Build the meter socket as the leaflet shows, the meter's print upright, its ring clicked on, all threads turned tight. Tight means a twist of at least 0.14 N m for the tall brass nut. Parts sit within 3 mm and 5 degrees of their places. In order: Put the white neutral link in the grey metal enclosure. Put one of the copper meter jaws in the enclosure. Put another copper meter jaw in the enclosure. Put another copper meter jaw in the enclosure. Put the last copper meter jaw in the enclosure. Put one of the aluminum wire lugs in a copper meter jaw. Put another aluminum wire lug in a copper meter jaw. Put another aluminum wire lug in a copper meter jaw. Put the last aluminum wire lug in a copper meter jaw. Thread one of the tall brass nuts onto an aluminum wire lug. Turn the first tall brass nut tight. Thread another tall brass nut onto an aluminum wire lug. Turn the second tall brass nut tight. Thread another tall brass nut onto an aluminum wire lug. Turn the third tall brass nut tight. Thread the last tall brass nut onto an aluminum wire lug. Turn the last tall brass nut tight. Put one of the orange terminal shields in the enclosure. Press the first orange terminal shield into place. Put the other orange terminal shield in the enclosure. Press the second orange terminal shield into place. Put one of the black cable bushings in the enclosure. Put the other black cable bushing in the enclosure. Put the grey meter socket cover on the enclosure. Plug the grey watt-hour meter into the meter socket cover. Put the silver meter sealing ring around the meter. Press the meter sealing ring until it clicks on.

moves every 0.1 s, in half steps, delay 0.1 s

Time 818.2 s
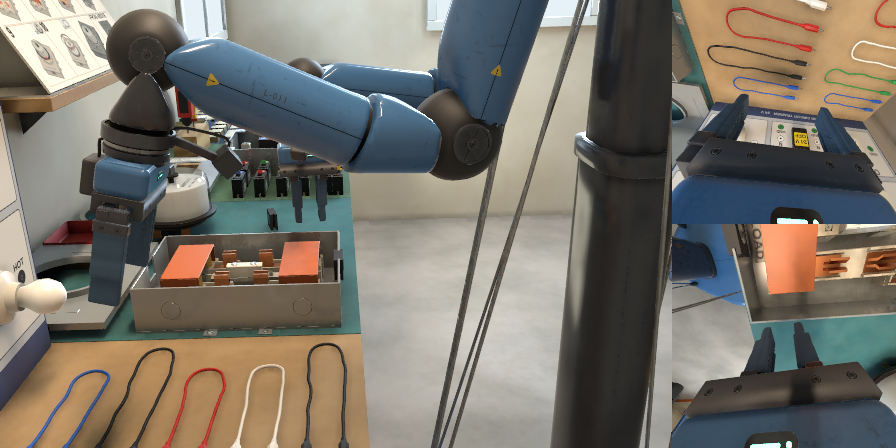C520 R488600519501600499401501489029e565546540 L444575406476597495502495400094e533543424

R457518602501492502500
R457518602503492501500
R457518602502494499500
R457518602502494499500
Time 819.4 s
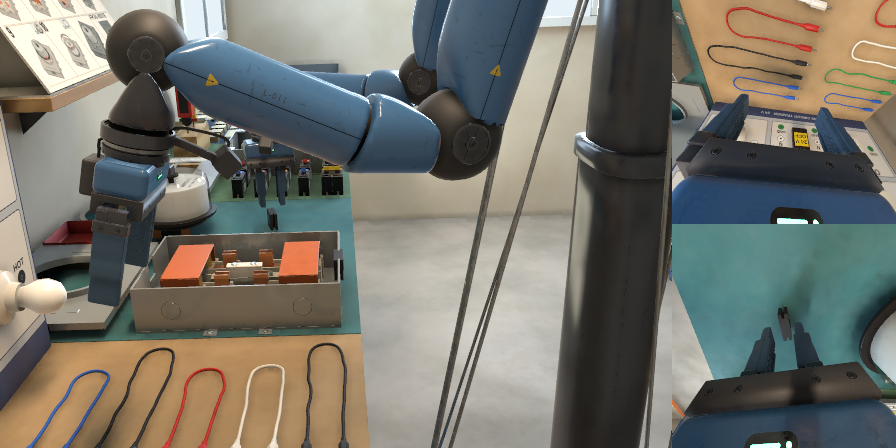C520 R466611572500600500403500475029e540545543 L444575406476597495502495400094e533543424

hold
R499500498
R500500500500498500500
R500500500
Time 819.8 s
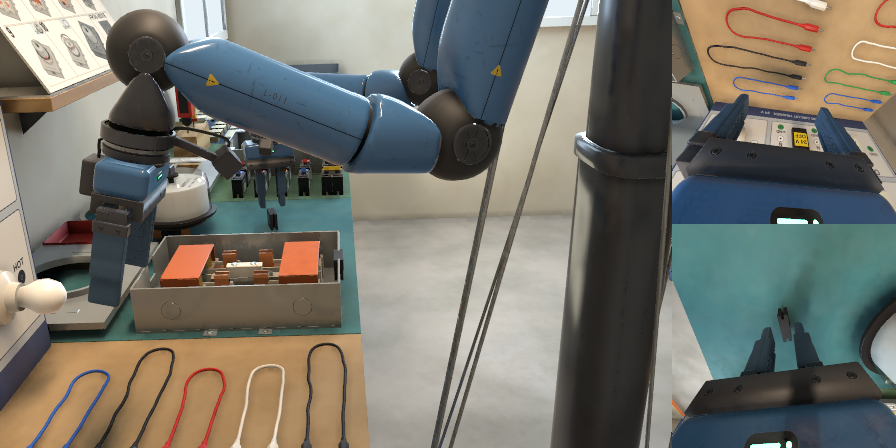C520 R466611572500600500403500475029e540545543 L444575406476597495502495400094e533543424

hold
R500502500
R499512498
R497520499500498500500
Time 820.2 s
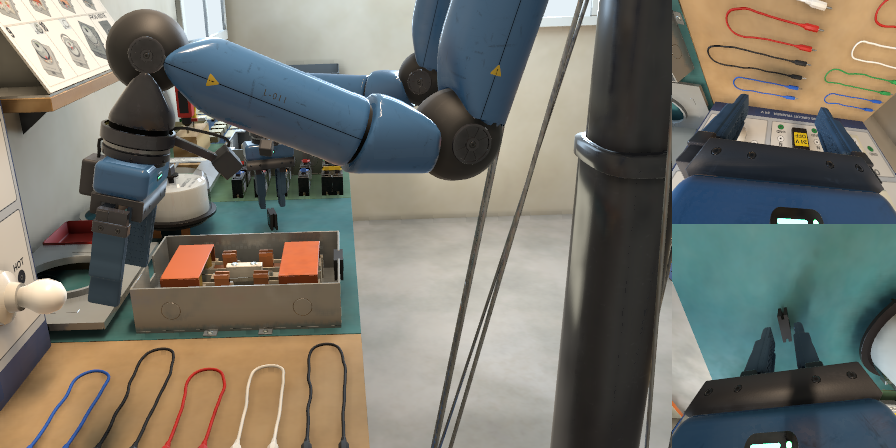C520 R466611572500600500403500475029e540545543 L444575406476597495502495400094e533543424

R497522499
R498520501
R500518500
R500512500
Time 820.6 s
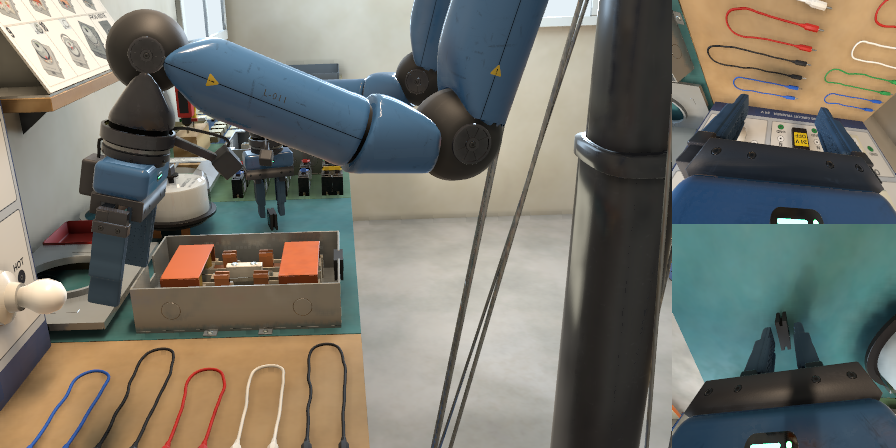C520 R466616572500600500404500474029e539545543 L444575406476597495502495400094e533543424

R502506499
hold
hold
R500500500500500500497
R500500500500500500497
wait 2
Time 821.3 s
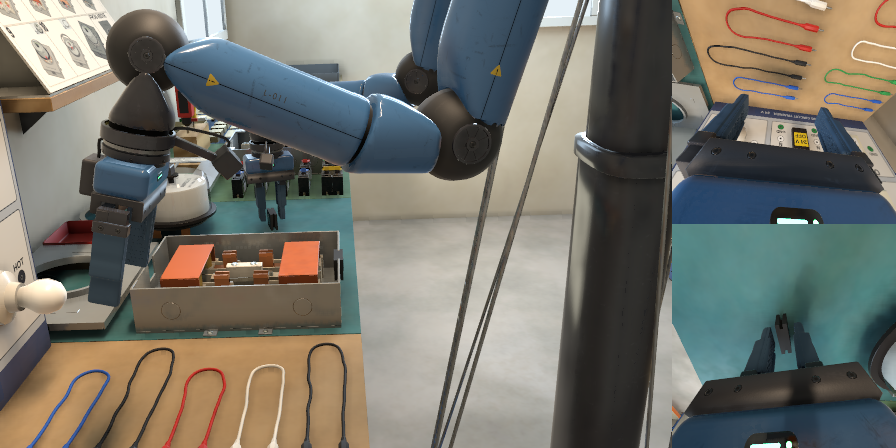C520 R466618572500600500404500474029e539545543 L444575406476597495502495400094e533543424

R500500500500500500497
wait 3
R500498500500500500497
hold
R500500500500500500497
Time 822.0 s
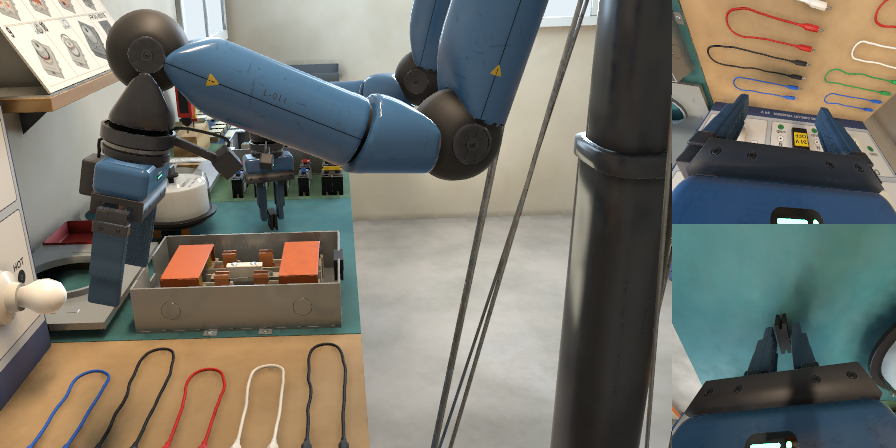C520 R466618572500600500404500474023e539545543 L444575406476597495502495400094e533543424

hold
R502500499500500500497
hold
R500498500500500500497
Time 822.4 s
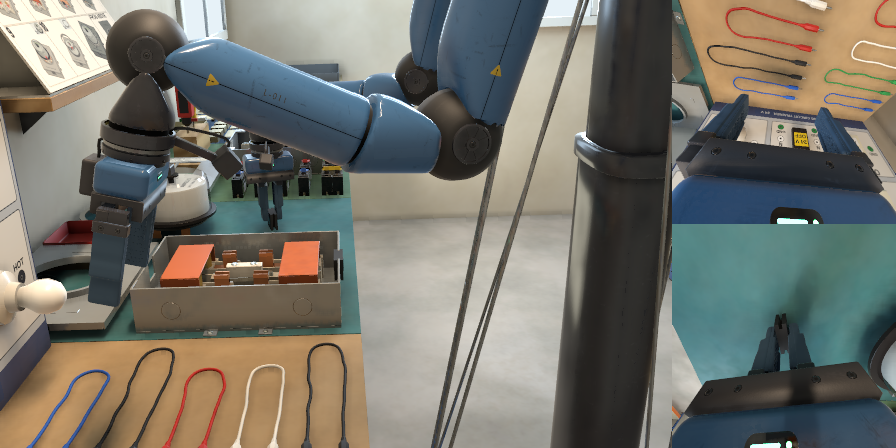C520 R466618572500600500404500474017e539545543 L444575406476597495502495400094e533543424

hold
R500500500500500500497
hold
R500500500500500500497
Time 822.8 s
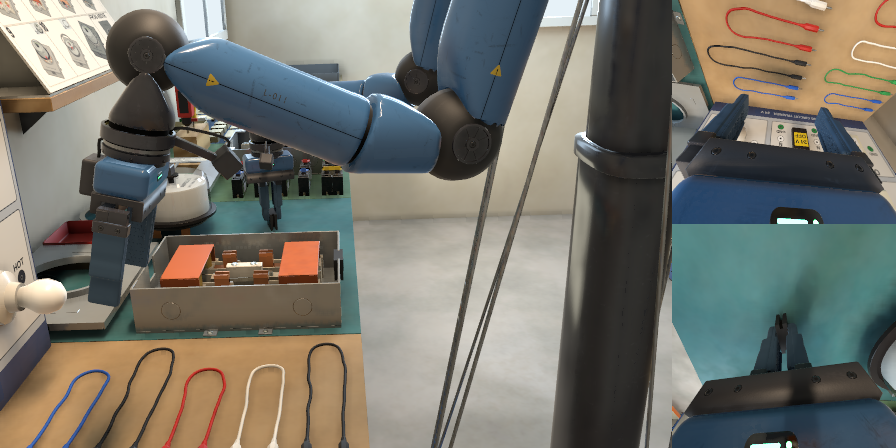C520 R466618572500600500404500474013e539545543 L444575406476597495502495400094e533543424

hold
R500500500500500500497
R500500500500500500497
R500500500500500500497
R500500500500500500497
R500500500500500500497
R500498500500500500497
R499482496500502500497
R496462489500502500497
R486450471500504500497
R475446450500508500497
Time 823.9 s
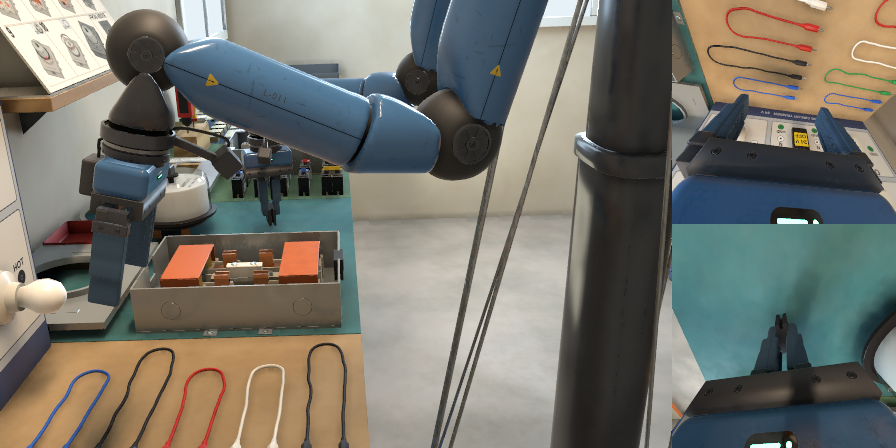C520 R465614571500600500403500475013e539545543 L444575406476597495502495400094e533543424

R465450430500508500497
R459458415500508500497
R454466408500508500497
R454472407500508500497
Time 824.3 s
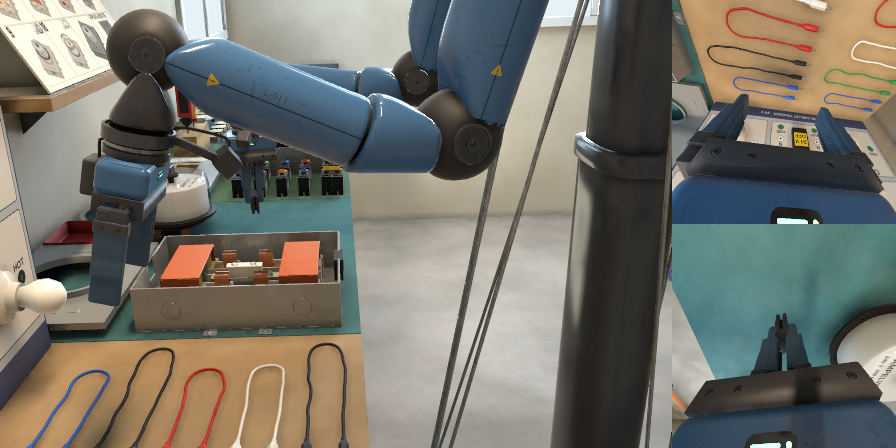C520 R459604559500600500402500480013e536544541 L444575406476597495502495400094e533543424

R454480407497510499497
R454482407497510499497
R453484405498508501497
R454488402499506503497
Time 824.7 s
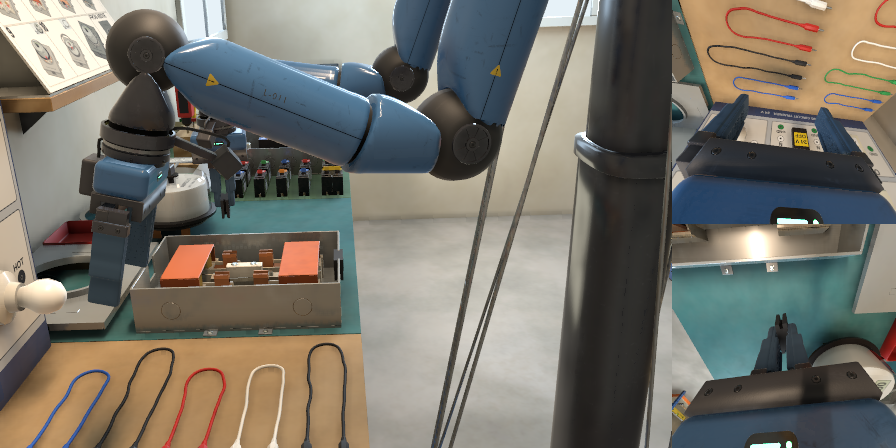C520 R447598535501600500401501488013e527542537 L444575406476597495502495400094e532543424

R455490404500508500497
R455490404500508500497
R453492405498508501500
R455496406498508501500
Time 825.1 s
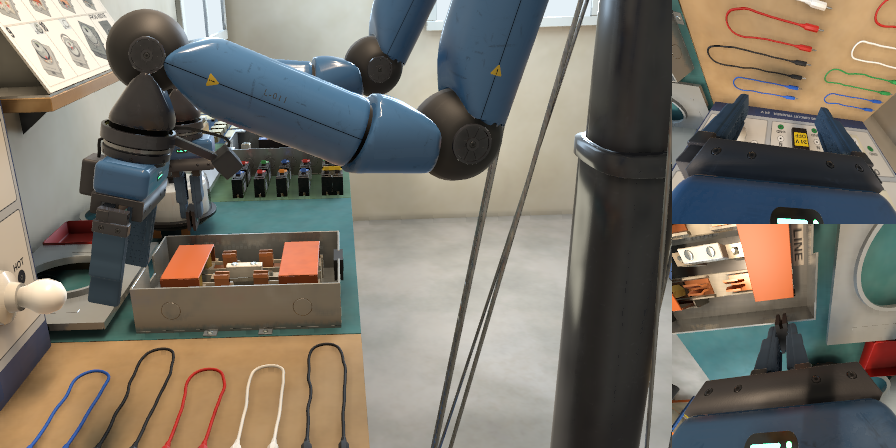C520 R437596514500600501400500493013e515537529 L444575406476597495502495400094e533543424

R459498415498506501497
R466502427498506501497
R476508447500504500497
R485514467500502500497
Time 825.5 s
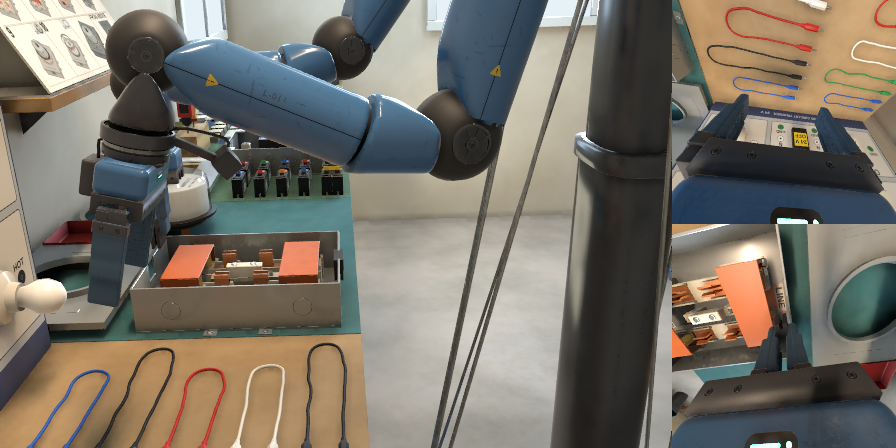C520 R428596495501600500400501499013e503528520 L444575406476597495502495400094e533543424

R492512486499502503497
R499506498499500503497
R501502502500500500497
R501502502500500500497
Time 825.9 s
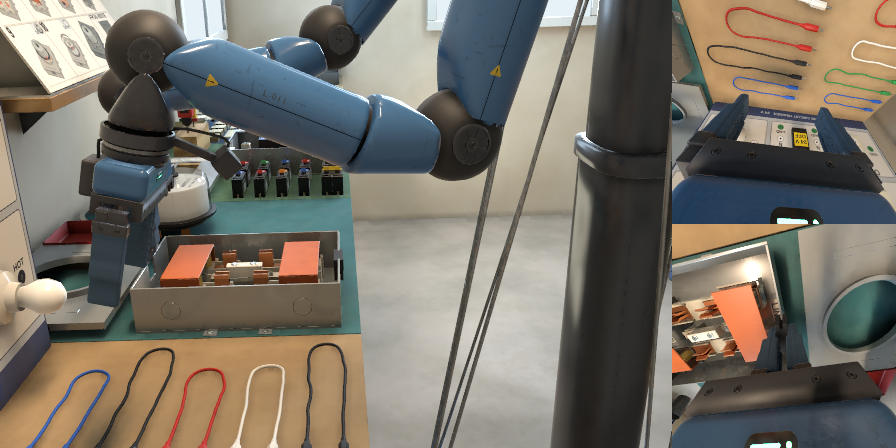C520 R426598490500600500400500500013e500525517 L444575406476597495502495400094e533543424

R500500500
R500500500500500500497
R500498500500500500497
R500498500500500500497
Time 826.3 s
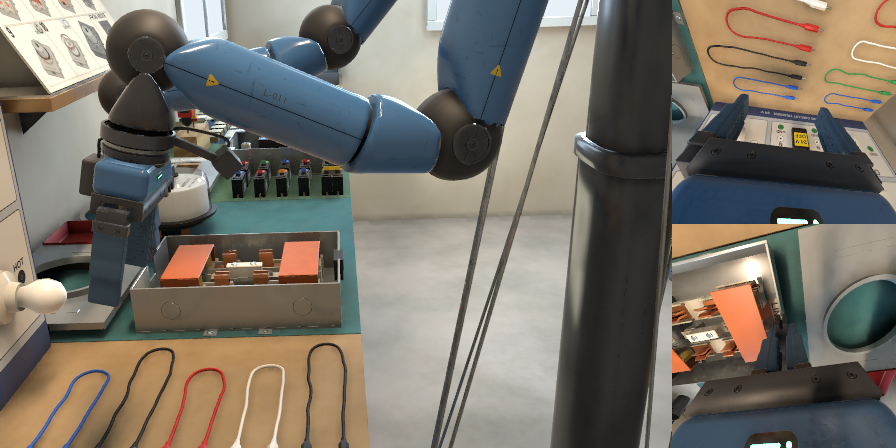C520 R426598490500600500400500500013e499524517 L444575406476597495502495400094e533543424

R502500499500500500497
R502502499500500500497
R502506499500500500497
R500510500500500500497
R500512500500500500497
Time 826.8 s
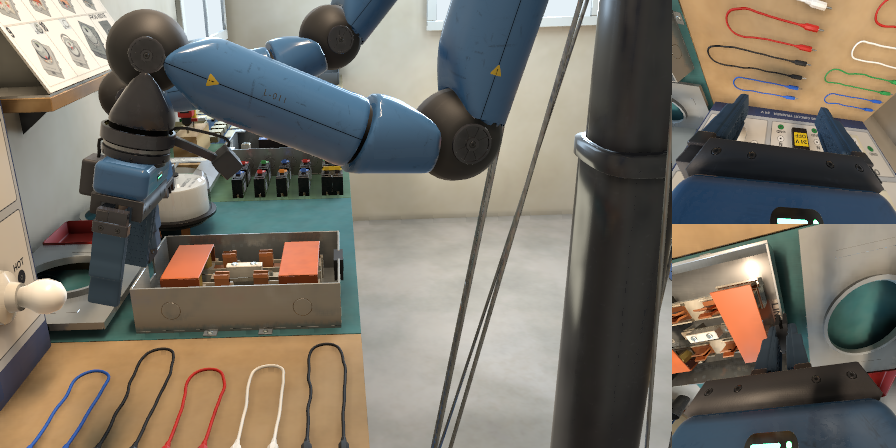C520 R426599490500600500400500500013e499524517 L444575406476597495502495400094e533543424

R500516500500500500497
R500518500500500500497
R501520502500500500497
R503520501
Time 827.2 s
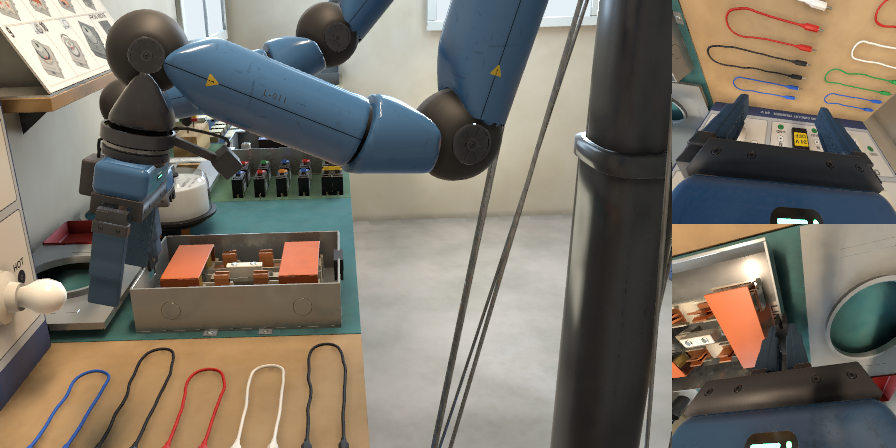C520 R426603490500600500400500500013e498523516 L444575406476597495502495400094e533543424

R500518500
R500518500
R500516500
R500512500500500500497
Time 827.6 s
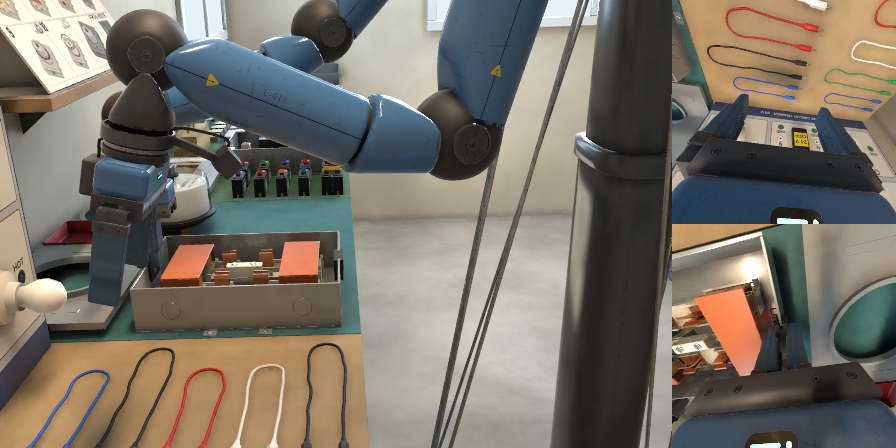C520 R426607490500600500400500500013e496522516 L444575406476597495502495400094e533543424

R500504500500500500497
R502502499
hold
hold
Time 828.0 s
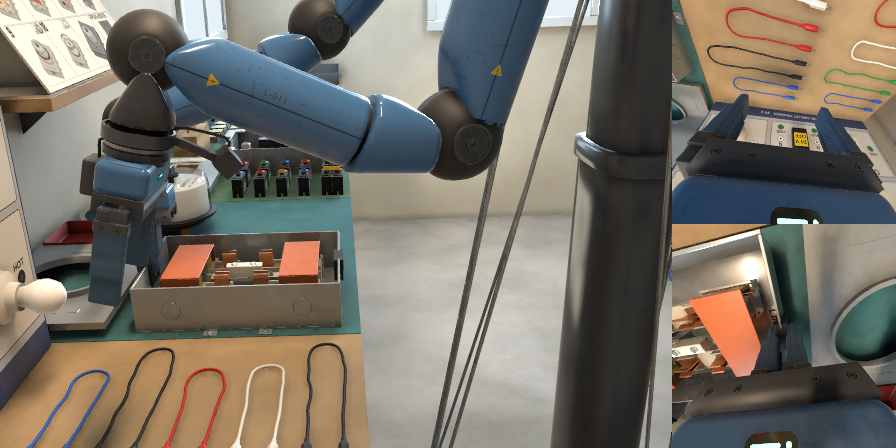C520 R426609490500600500400500500013e495521515 L444575406476597495502495400094e533543424

R502502499500500500510
hold
hold
hold
hold
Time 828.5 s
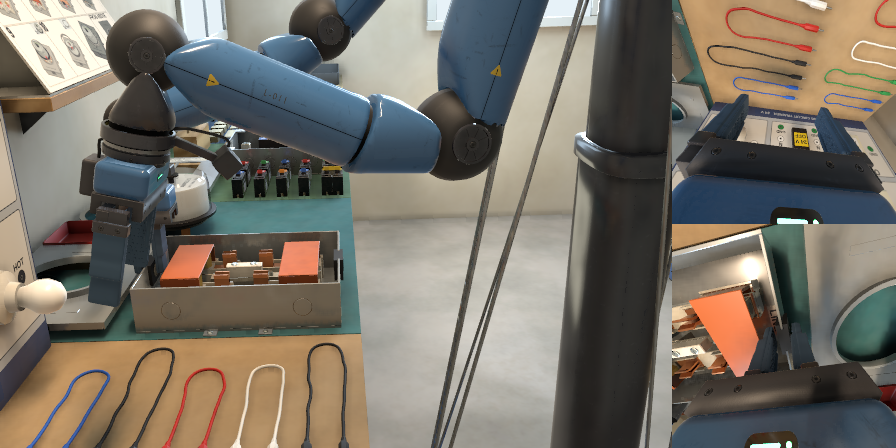C520 R426609490500600500400500500023e496521515 L444575406476597495502495400094e533543424

hold
R501480502
R503460503
R518450508
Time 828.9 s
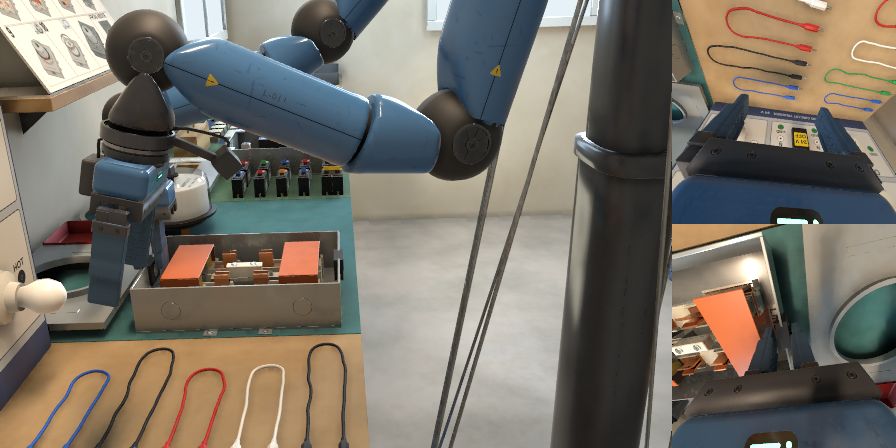C520 R426606490500600500400500500023e497522516 L444575406476597495502495400094e533543424

R536450514
R556462521
R568476524
R558492522
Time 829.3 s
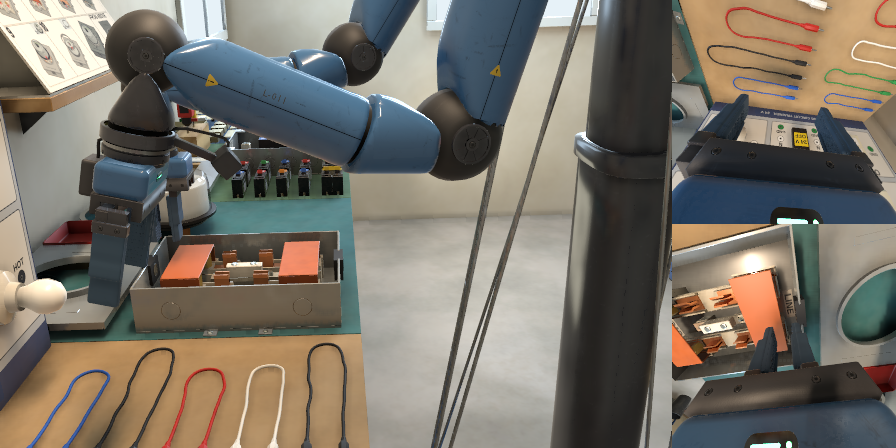C520 R435596494500600500400500500023e508531520 L444575406476597495502495400094e532543424

R540502514
R520504507
hold
hold
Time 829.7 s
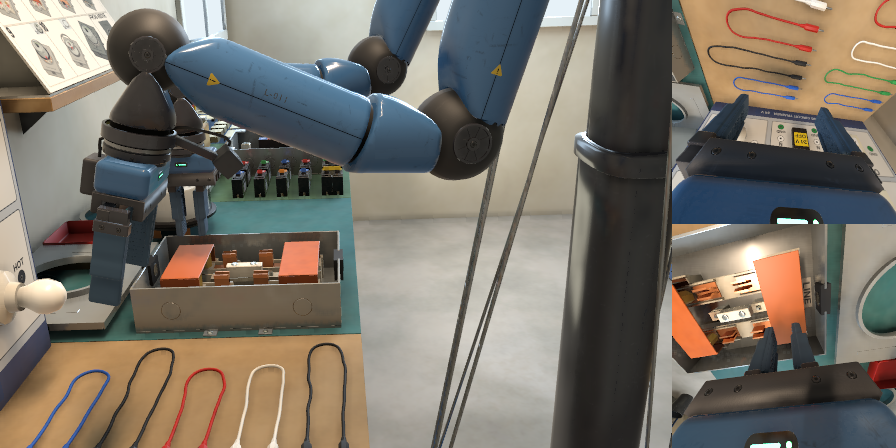C520 R442596496500600500400500500023e517537523 L444575406476597495502495400094e533543424

hold
hold
B499498506
B498494518
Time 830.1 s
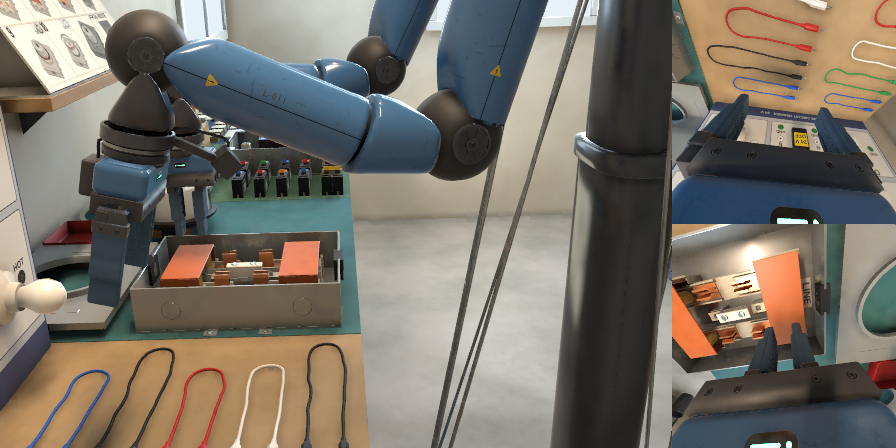C520 R442596496500600500400500500023e517537523 L444575405476597495502495400094e532543424

B496489531
B495484541
B494481551
B494478559
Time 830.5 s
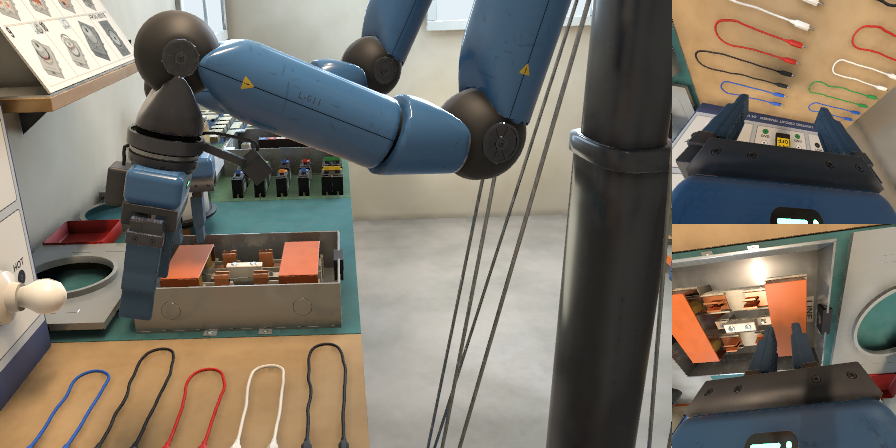C520 R443596489500600500400500492023e515537523 L453575399477597493510495401094e539543425

B493475566
B492474571
B492473574
B492473575
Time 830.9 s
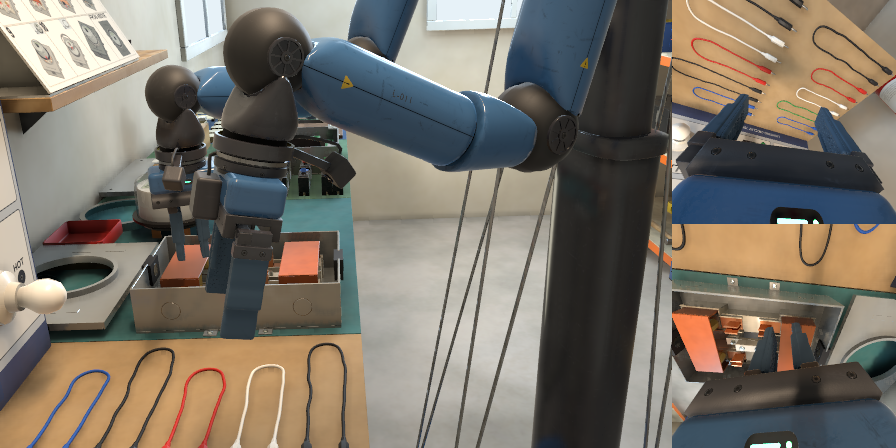C520 R448596471500600500405500469023e511537521 L478575386479597488533495406094e554543430

B493473574
B493475570
B493477563
B494479556
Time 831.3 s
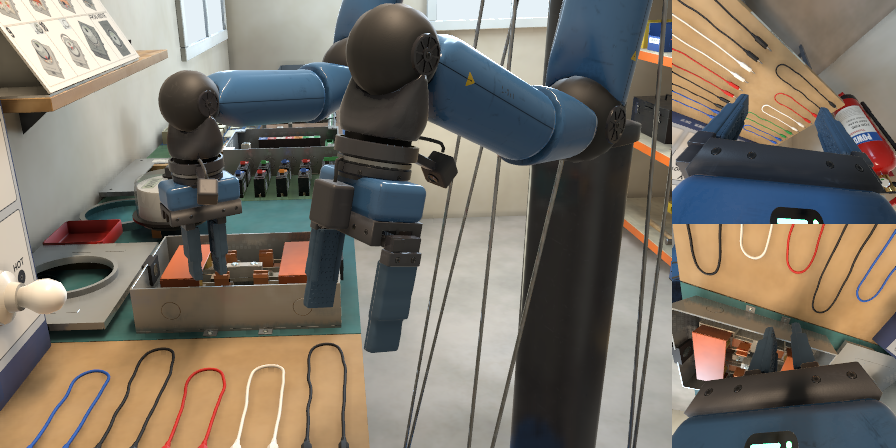C520 R456596457500600500413500451023e507537517 L502575379482597484551495414094e570543439

B495482548
B496487538
B497491525
B498495513
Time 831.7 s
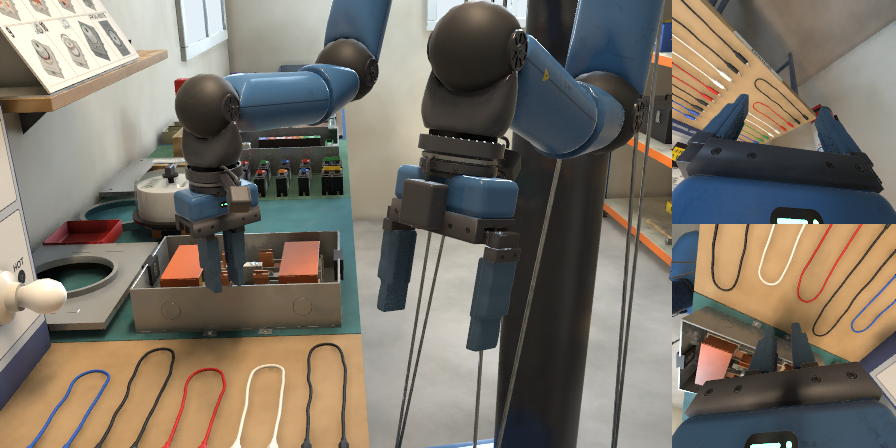C520 R464596446500600500422500437023e505537514 L522575377485597481564495423094e578543446

hold
hold
hold
hold
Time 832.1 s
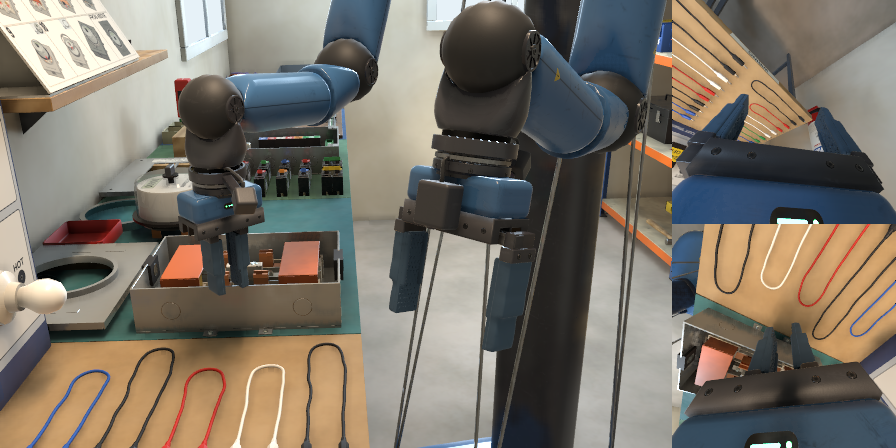C520 R464596445500600500423500436023e505537514 L524575377485597481565495424094e580543448

hold
hold
R494484507501504502500
R486470514499508503530
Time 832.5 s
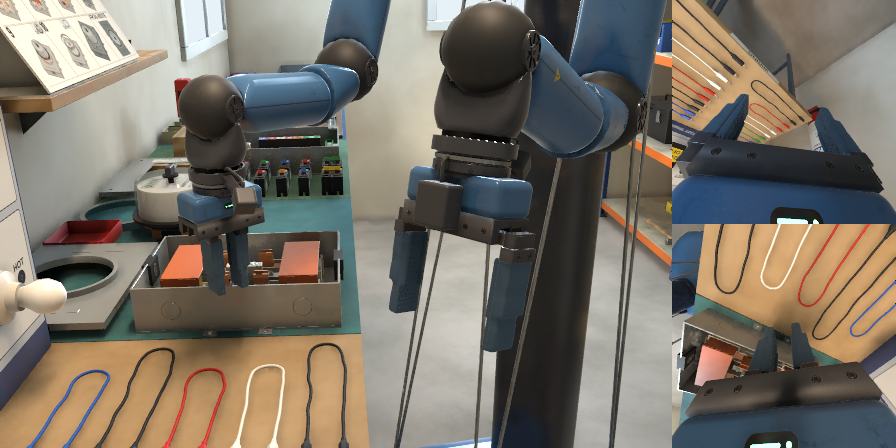C520 R464596446500600500423500437023e505537514 L524575377485597481565495424094e580543448

R469468530499514507500
R450470548500520511500
R435474563498524512500
R426482573499526513500
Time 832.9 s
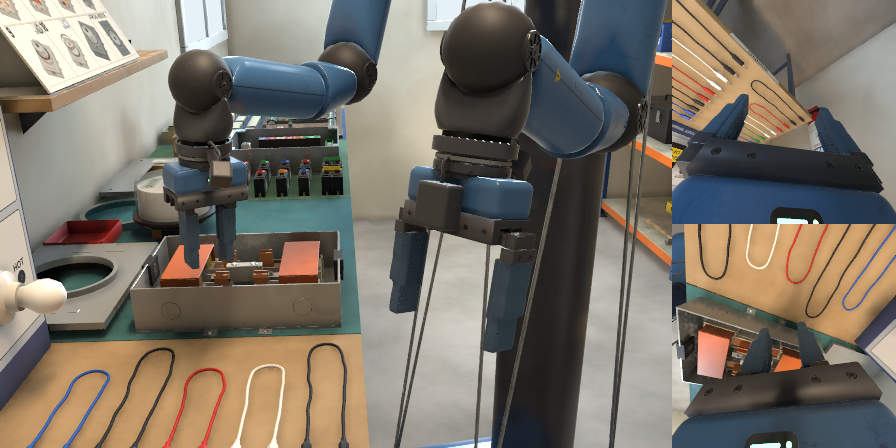C520 R456589453494600500415494447044e505539518 L524575377485597481565495424094e580543448

R423492576498526516500
R421500577498524516500
R423510576498524516500
R423518576496524517500
